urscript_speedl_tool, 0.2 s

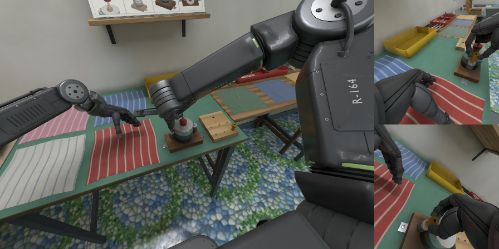R -58 358 356, 0 100 -1, -3 1 100, 14, tips 12 25 104, 20 52 105, 6 51 105, -8 36 47, -18 35 43. L -213 383 354, 39 83 -41, -35 -28 -90, 81, tips 13 10 103, 18 -89 104, 3 -90 105, -11 -90 102, -24 -88 86. Base. Head -20 45. Camera 468, 0 71 71, 100 0 0

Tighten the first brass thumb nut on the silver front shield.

speedl(in_tool([-0.001, 0.003, -0.004, 0.00, 0.01, 1.08]), a=5) # right
rq_move(255) # right
set_thumb([0.000, 0.000, 0.000]) # right
set_index([0.000, 0.000, 0.000]) # right
set_middle([0.000, 0.000, 0.000]) # right
set_ring([0.000, 0.000, 0.000]) # right
set_little([0.000, 0.000, 0.000]) # right
speedl(in_tool([0.000, 0.000, 0.000, 0.00, 0.00, 0.00]), a=5) # left
rq_move(0) # left
set_thumb([0.000, 0.000, 0.000]) # left
set_index([0.000, 0.000, 0.000]) # left
set_middle([0.000, 0.000, 0.000]) # left
set_ring([0.000, 0.000, 0.000]) # left
set_little([0.000, 0.000, 0.000]) # left
set_base([0.000, 0.000, 0.00])
set_head([0.00, 0.00])
